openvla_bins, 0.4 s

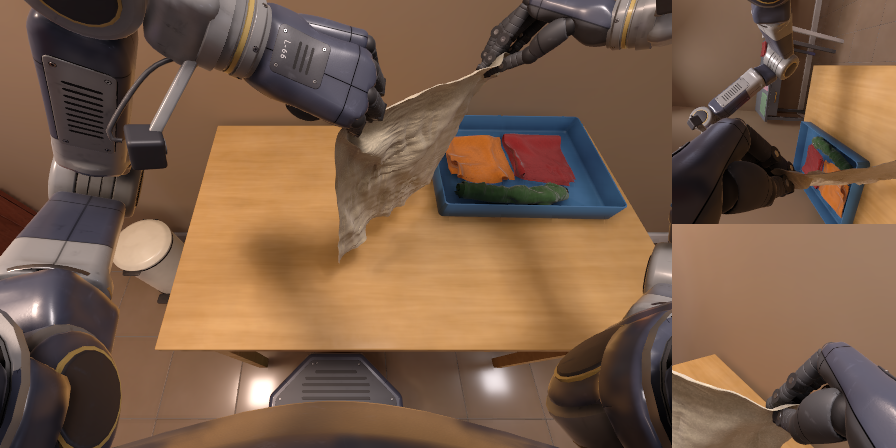R 228 -234 442, -52 35 78, -43 -90 12, 0, tips 12 43 124, 24 49 125, 5 52 126, -12 47 122, -28 49 109. L 18 -117 338, 30 -7 95, -90 -34 27, 0, tips 13 -49 124, 22 -53 126, 4 -50 126, -13 -47 121, -28 -49 110. Base. Head 0 60. Camera 1521, 0 -50 -87

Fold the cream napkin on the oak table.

134 123 117 140 132 112 0 128 128 128 128 128 128 128 128 128 128 128 128 128 128 128 131 141 127 140 134 147 0 128 128 128 128 128 128 128 128 128 128 128 128 128 128 128 128 128 128 128 128
